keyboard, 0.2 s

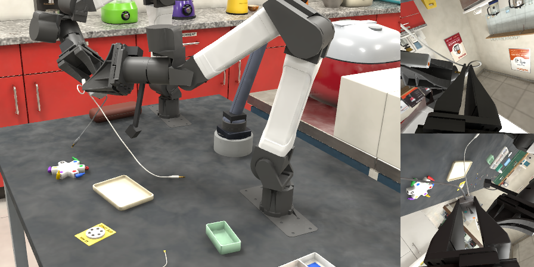R -230 378 1170, 41 54 -73, 80 -60 0, 22. L -238 336 1063, -95 8 31, -30 -53 -79, 7. Camera 1392, 1 38 92, 100 -2 0

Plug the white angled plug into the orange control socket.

R> d2 r1 s1 x10 L> a2 r1 w1 i1 j2 x7
